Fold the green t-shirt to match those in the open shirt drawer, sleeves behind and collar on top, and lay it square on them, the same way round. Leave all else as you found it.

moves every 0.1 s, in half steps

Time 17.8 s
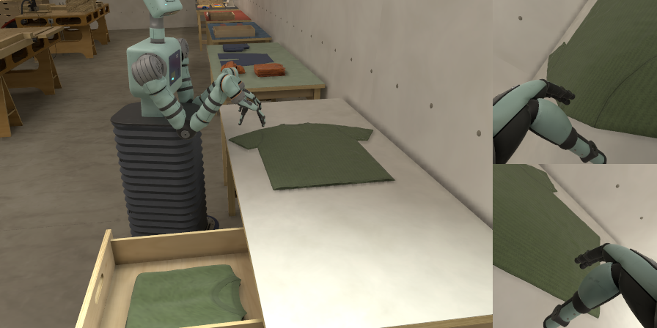C526 R502654657500600500599500490081t513490603i518589604m503590605e430663666 L500669745500600500401500510081t513510603i518411604m503410605e419669759

R497496500 L497498500
Le504502511
Le507502522
hold
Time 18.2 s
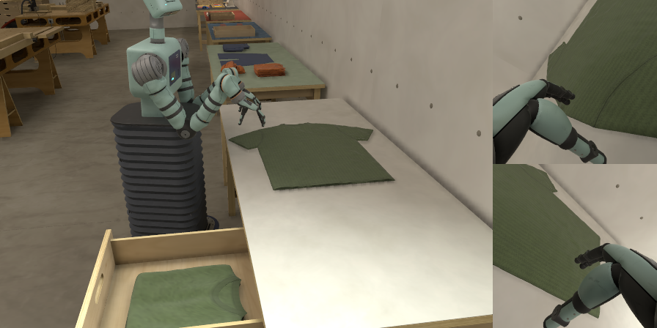C526 R502654657500600500599500490081t513490603i518589604m503590605e430663666 L499669745500600500401500510081t513510603i518411604m503410605e420669762

hold
hold
hold
Re500504482
hold
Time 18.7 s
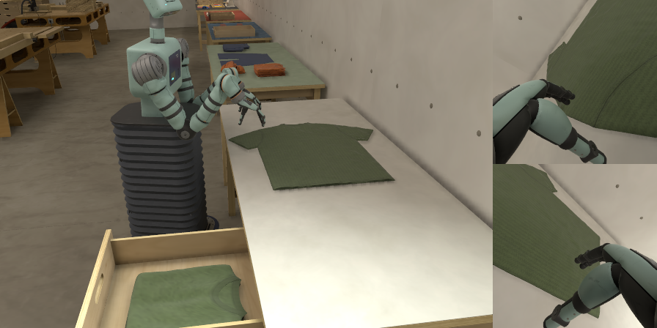C526 R502654657500600500599500490081t513490603i518589604m503590605e430663664 L499669745500600500401500510081t513510603i518411604m503410605e420669762

hold
hold
R499498502 B500498501
B501491505
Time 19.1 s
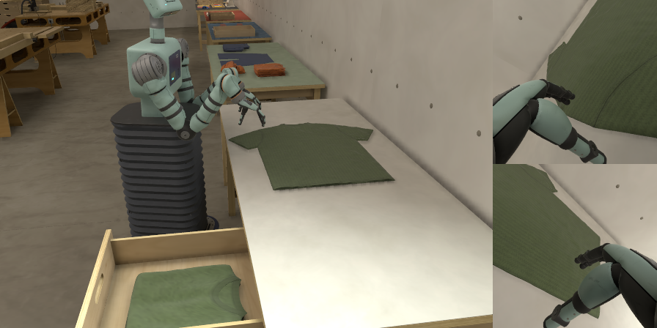C526 R502654657500600500599500490081t513490603i518589604m503590605e430663663 L499669745500600500401500510081t513510603i518411604m503410605e420669762

L498496499 B503479510
B505467516
B506456522
B508448526
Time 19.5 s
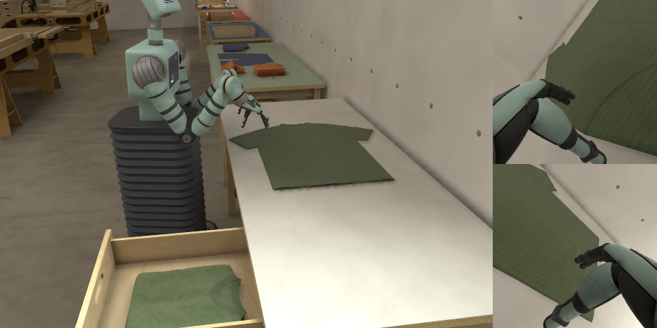C526 R506654647500600500600500495081t513490603i518589604m503590605e433663651 L498669734500600500400500505081t513510603i518411604m503410605e419669749

B509443528
B509439530
B509438531
B509441530
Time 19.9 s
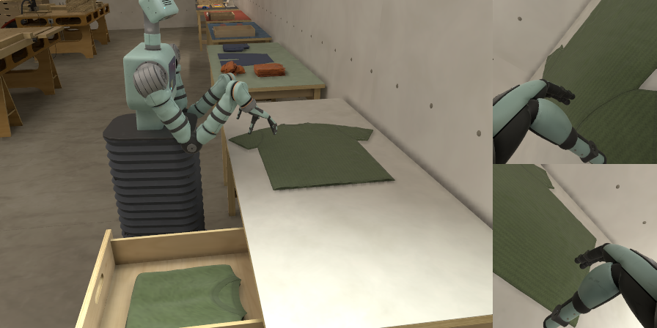C526 R514654630500600500600500505081t513490603i518589604m503590605e440663629 L498669716500600500400500495081t513510603i518411604m503410605e417669725

B508445528
B507452524
B506461519
B504472514
